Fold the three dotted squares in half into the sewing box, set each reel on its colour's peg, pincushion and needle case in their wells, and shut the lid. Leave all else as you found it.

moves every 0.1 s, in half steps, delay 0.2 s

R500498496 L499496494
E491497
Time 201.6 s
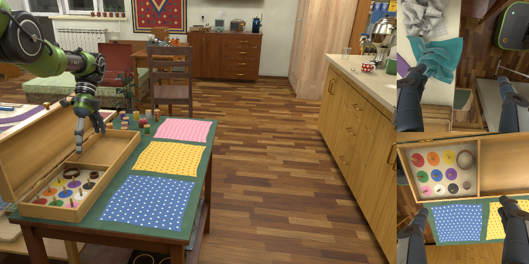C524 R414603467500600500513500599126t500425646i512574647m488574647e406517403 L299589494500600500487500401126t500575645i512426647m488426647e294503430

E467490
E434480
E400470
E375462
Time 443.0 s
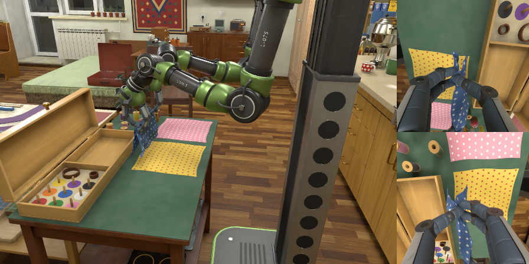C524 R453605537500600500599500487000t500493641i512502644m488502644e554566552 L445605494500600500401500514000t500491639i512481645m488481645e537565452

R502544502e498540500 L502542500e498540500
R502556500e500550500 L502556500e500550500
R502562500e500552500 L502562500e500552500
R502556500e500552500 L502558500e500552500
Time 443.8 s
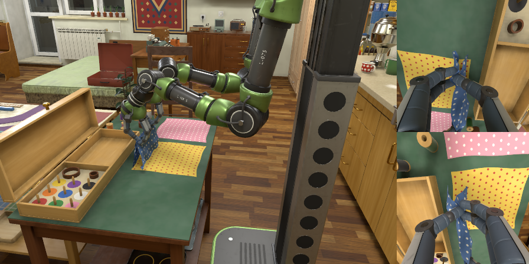C524 R453620537500600500599500487000t500493641i512502644m488502644e554580552 L445620494500600500401500514000t500491639i512481645m488481645e537579452

hold
hold
R488500501 L488500501
R472500503 L472500503
R454500506 L452500506
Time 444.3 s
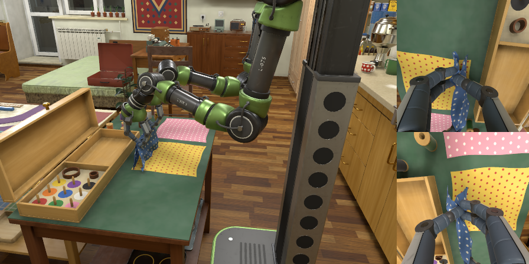C524 R453620537500600500599500487000t500493641i512502644m488502644e554581552 L445620494500600500401500514000t500491639i512481645m488481645e537580452

R443500509 L440500507
R435500510 L433500508
R431500511 L429500511
R431500509 L429502511
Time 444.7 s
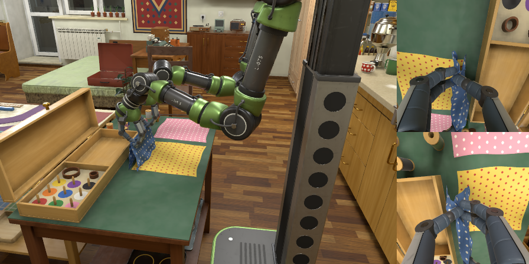C524 R446621538501600500599499487000t500493641i512502644m488502644e545580551 L437620495501600500401501514000t500491639i512481645m488481645e529579455

R433502508 L431502511
R435504508 L435506508
R436510508 L436508508
R439514510 L438516508
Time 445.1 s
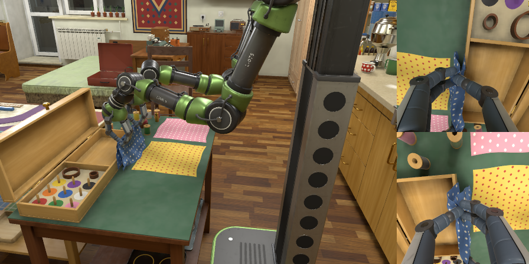C524 R433621540501600500599499487000t500493641i512502644m488502644e534577550 L424621497501600500401501514000t500491639i512481645m488481645e518575459

R441520509 L440520507
R442524507 L442524507
R446526507 L446526507
R450526506 L450526506
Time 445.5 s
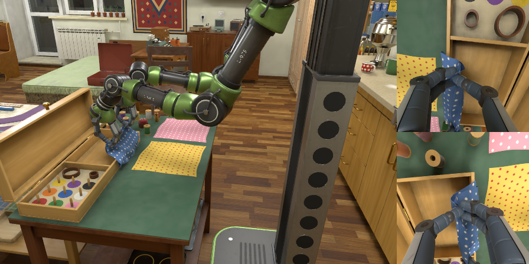C524 R424624541501600500599499487000t500493641i512502644m488502644e527574550 L415624498501600500401501514000t500491639i512481645m488481645e511572462

R454528506 L454528506
R456528505 L456528505
R458530505 L460528505
R463530507 L462528505
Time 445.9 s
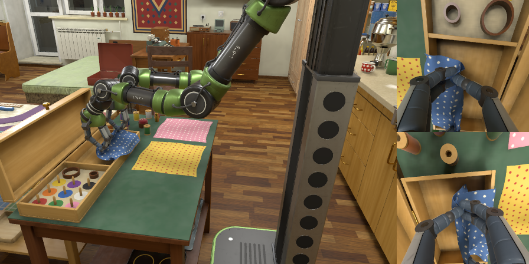C524 R414629542501600500599499487000t500493641i512502644m488502644e516569549 L405629499501600500401501514000t500491639i512481645m488481645e501565465

R466530504 L466530504
R468530504 L468530504
R470528504 L470530504
R472528503 L470528504
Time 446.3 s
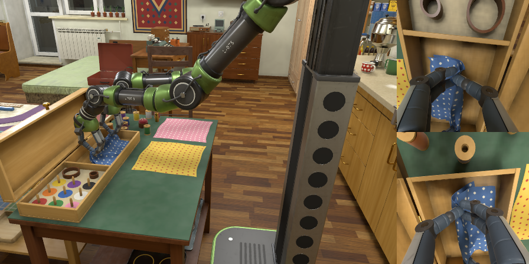C524 R408634543501600500599499487000t500493641i512502644m488502644e510565549 L398634500501600500401501514000t500491639i512481645m488481645e495560467

R474528503 L474528503
R478526503 L480522502
R482520502 L490514501
hold
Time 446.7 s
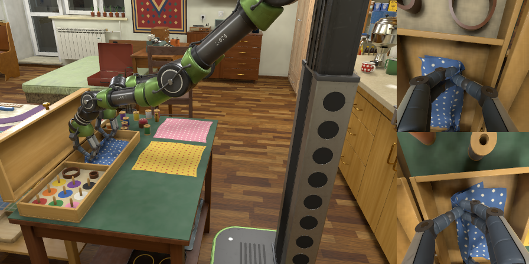C524 R402640544501600500599499487000t500493641i512502644m488502644e501557549 L392640501501600500401501513000t500491639i512481645m488481645e483548471

R498502500 Le475462509
hold
hold
hold
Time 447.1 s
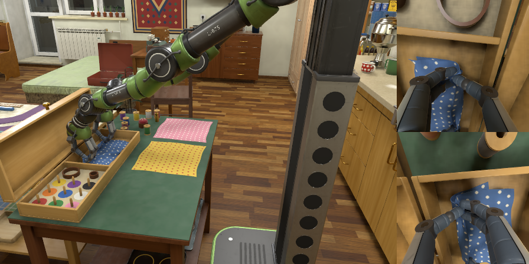C524 R400642544500600500599500487000t500493641i512502644m488502644e498554549 L391642501501600500401501513000t500491639i512481645m488481645e477540473

L506496497
hold
hold
hold
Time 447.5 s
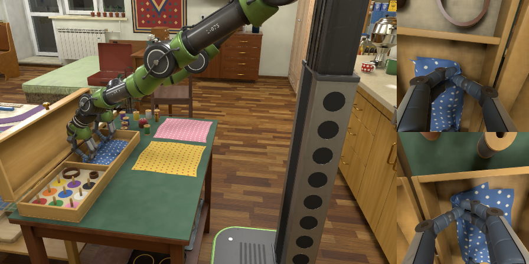C524 R400642544500600500599500487000t500493641i512502644m488502644e498554549 L391642501500600500401500514000t500491639i512481645m488481645e477540473

hold
hold
R504496501
R506496501
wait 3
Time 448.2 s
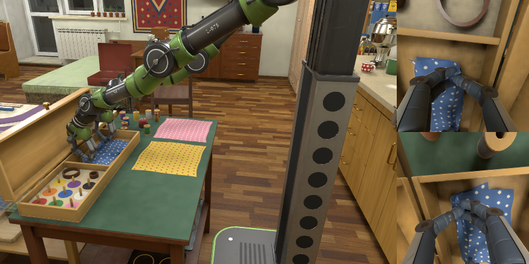C524 R400642544500600500599500487000t500493641i512502644m488502644e498555549 L391642501500600500401500514000t500491639i512481645m488481645e477539473

R500498502501500506500
R496498502501500512500
R492498503502500520500
R490498503503500524500
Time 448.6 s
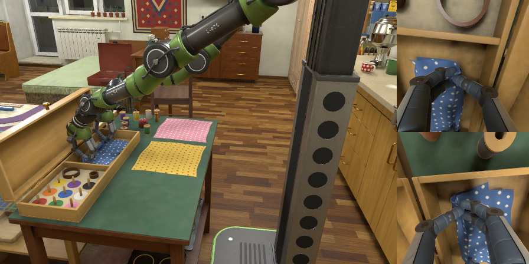C524 R400642545499600500599501487000t500493641i512502644m488502644e499555549 L391642501500600500401500514000t500491639i512481645m488481645e477539473

R488498503503500528500
R488500503503500528500
R488500503503500526500
R490500503502500520500m500483490
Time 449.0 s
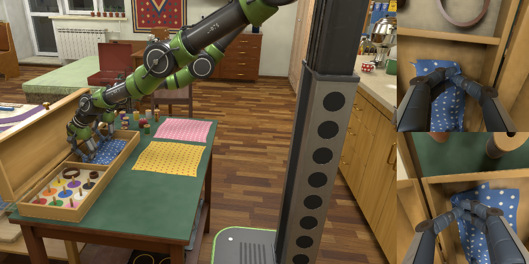C524 R397642545483599502598517487000t500493641i512503644m488502644e505561549 L391642501500600500401500514000t500491639i512481645m488481645e477539473

R496500502501500512500
hold
Ri500481490
R500498500500500502500
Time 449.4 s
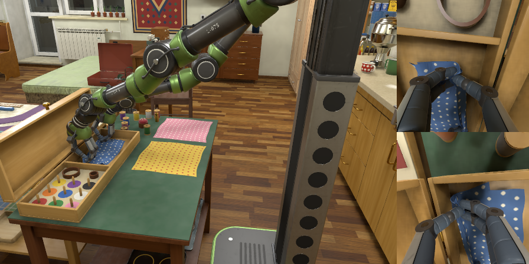C524 R395643546475597503596526487000t500493641i512503644m488503644e508563549 L391642501500600500401500514000t500491639i512481645m488481645e477539473

hold
hold
hold
R508486499500500496500 L506488497
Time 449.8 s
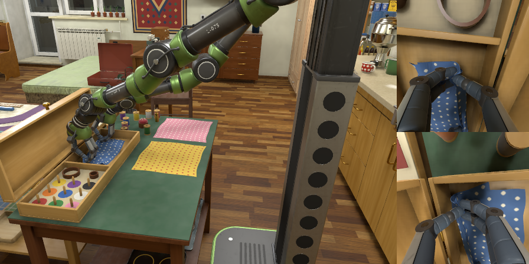C524 R395643546474596503596527487000t500493641i512503644m488503644e508563549 L391642501500600500401500514000t500491639i512481645m488481645e477539473

R516474498499500492500 L512474497
R524458495499500488500 L522460495
R532450494498500486500 L528448497
R535442492498500484500 L530444496
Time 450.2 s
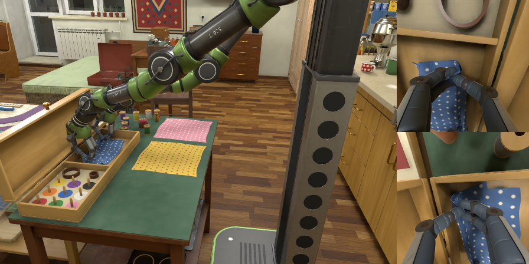C524 R396641546476597503596524487000t500493641i512502644m488502644e509564549 L391640501501600500401501513000t500491639i512481645m488481645e480544472

R539442493498500484500 L528442497
R537438493498500484500 L530440496
R539436493498500484500 L530434496
R541428493498500484500 L536428496
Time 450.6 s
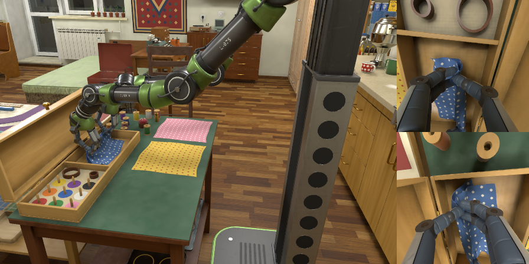C524 R402631545484599502598516487000t500493641i512502644m488502644e513567550 L396631501500600500401500514000t500491639i512481645m488481645e492558468

R543422493498500484500 L540424495m500520492
R547424492498500484500t500520488 L543422493
R550428494498500486500 L547428492
R554442493499500488500 L551444492
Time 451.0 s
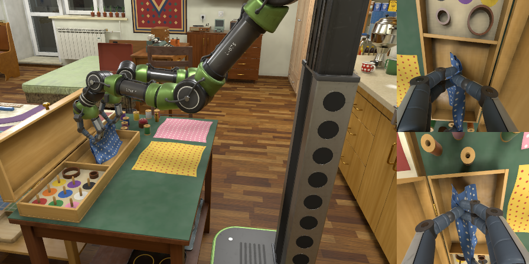C524 R409619543493600500599507487000t500493641i512502644m488502644e517569550 L401619500500600500401500513000t500490639i512481645m488481645e499564465

R560458493499500490500 L556458493
R569476491 L565478492
R579490490 L577490490
R593500488 L591500489
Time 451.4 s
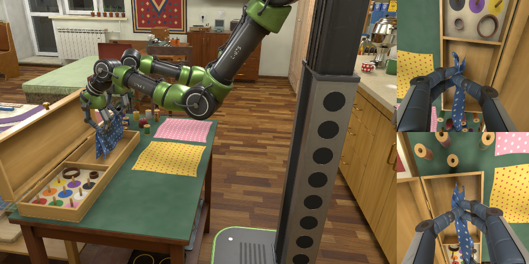C524 R420610542499600500599501487000t500493641i512502644m488502644e522572550 L411609498500600500401500514000t500490639i512481645m488481645e508569463

R607504485 L605502487
R617506483 L615506486
R623508483 L623508483
R625508482 L625508482
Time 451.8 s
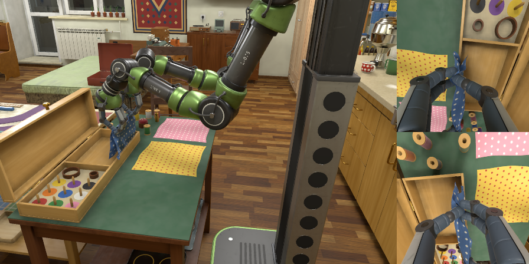C524 R434610540500600500599500487000t500493641i512502644m488502644e532576550 L425609497500600500401500513000t500490639i512481645m488481645e517574460

R623508485 L623508483
R615508486 L617508485
R605508487 L605508487
R587506489 L587506489
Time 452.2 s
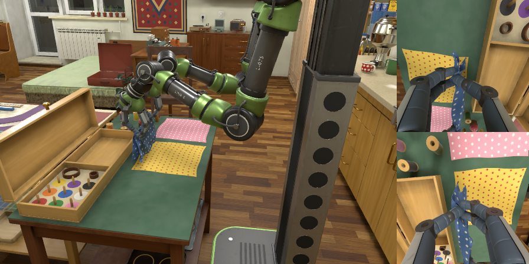C524 R457611537499600500599501487000t500493641i512502644m488502644e556581553 L448611494500600500401500513000t500490639i512481645m488481645e538581451

R569504491 L569504489
R544502495 L543502493
hold
hold
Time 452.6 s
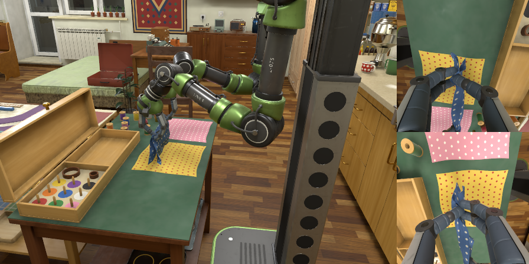C524 R470612535500600500599500487000t500493641i512502644m488502644e567581555 L461612492500600500401500513000t500490639i512481645m488481645e549581446

L502500500
hold
hold
hold
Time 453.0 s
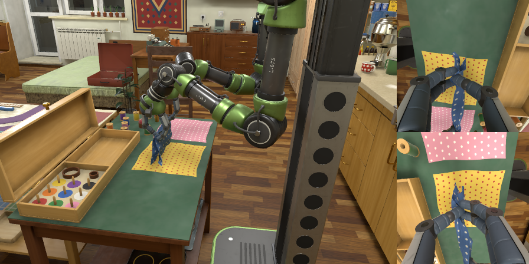C524 R470613535500600499599500487000t500493641i512502644m488502644e568581555 L462612492500600500401500514000t500490639i512481645m488481645e549582446

hold
R500500498 L504498501
hold
hold
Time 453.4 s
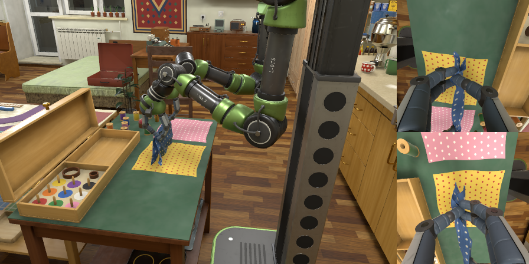C524 R471612535500600499599500487000t500493641i512502644m488502644e568581555 L462612492500600500401500514000t500490639i512481645m488481645e549582446

L502500500
hold
hold
R502500500
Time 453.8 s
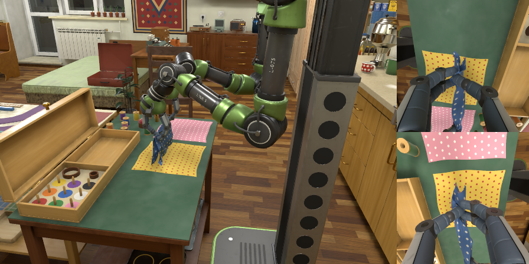C524 R470613535500600499599500487000t500493641i512502644m488502644e567581555 L462612492500600500401500514000t500490639i512481645m488481645e549582445

B500504500
B500514500
B500528500
B500541500
B500551500
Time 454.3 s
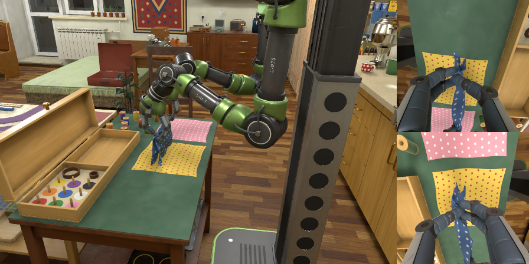C524 R470613533500600499599500487000t500493641i512502644m488502644e567581553 L462612490500600499401500514000t500490639i512481645m488481645e549582443

B500559500
B500563500
B500565500
B500563500
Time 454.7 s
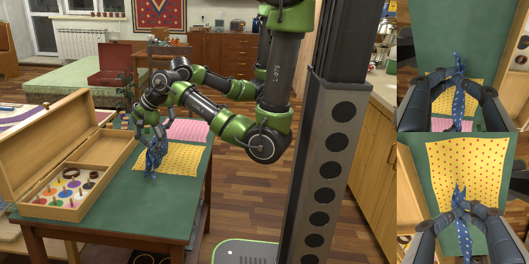C524 R467613506500600500599500487000t500493641i512502644m488502644e564581527 L459612463500600500401500513000t500490639i512481645m488481645e546582417

B500558499
B500550500
B500541500
B500529500
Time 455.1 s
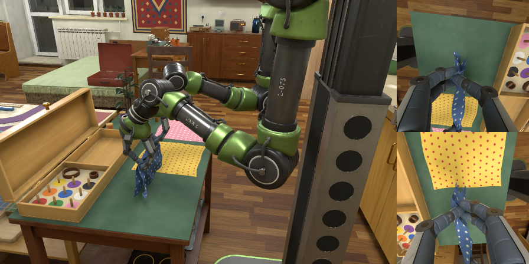C524 R464613482500600500599500487000t500493641i512502644m488502644e561581503 L455612439500600500401500514000t500490639i512481645m488481645e542582393

B500515500
hold
hold
hold
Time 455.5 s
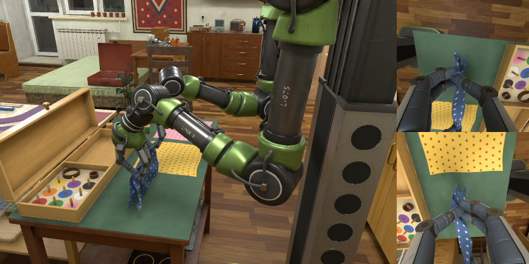C524 R463613474500600500599500487000t500493641i512502644m488502644e560581495 L455612431500600500401500514000t500490639i512481645m488481645e541582385

hold
hold
hold
hold
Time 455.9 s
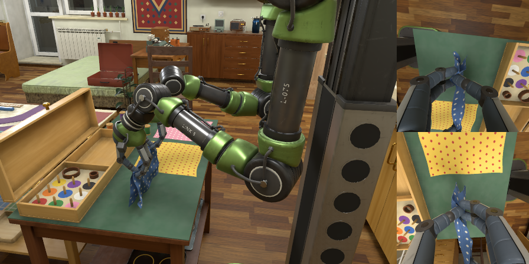C524 R463613475500600499599500487000t500493641i512502644m488502644e560581495 L455612432500600500401500514000t500490639i512481645m488481645e542582385

hold
R502502502 L502502502
R502514500 L502514500
R504528500 L504530500
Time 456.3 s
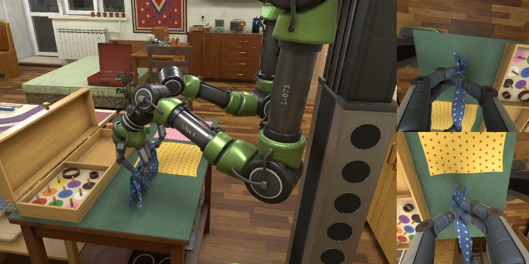C524 R463613475500600499599500487000t500493641i512502644m488502644e560581495 L455612432500600500401500514000t500490639i512481645m488481645e542582385

R504540500 L504544498
R504544500 L502548500
R498540500 L500540500
R492532501 L494530501
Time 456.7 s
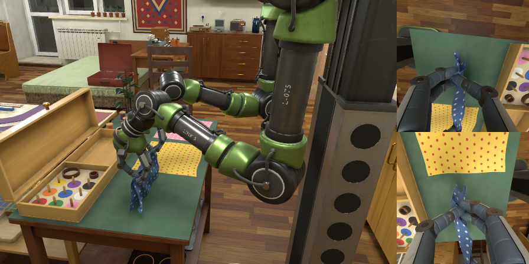C524 R463619475500600500599500487000t500493641i512502644m488502644e562581495 L455619432501600500401501514000t500490639i512481645m488481645e543582384

R484524502 L490520501
R480520502 L486516502
R480518502 L486514502
R486518502 L490516501
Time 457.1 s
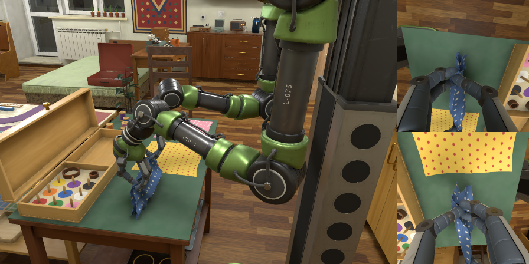C524 R461623475500600499599500487000t500493641i512502644m488502644e561581495 L454623432501600500401501514000t500490639i512481645m488481645e543582384

R496518500 L498520500
R508520499 L508522499
R520522498 L516524498
R528524497 L522528497
